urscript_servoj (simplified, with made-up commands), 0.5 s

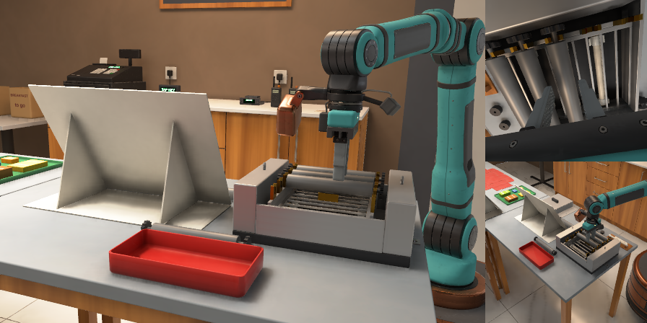R joints -4 9 91 0 80 65, 747 48 102, -1 0 -100, 87 49 0, 37. Camera 1440 533 296, -65 -73 -21, -75 67 3
servoj([-0.0703, 0.1569, 1.5888, -0.0001, 1.3972, 1.1324])
rq_move(169)

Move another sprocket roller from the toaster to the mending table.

servoj([-0.0695, 0.1618, 1.6299, -0.0003, 1.3508, 1.1253])
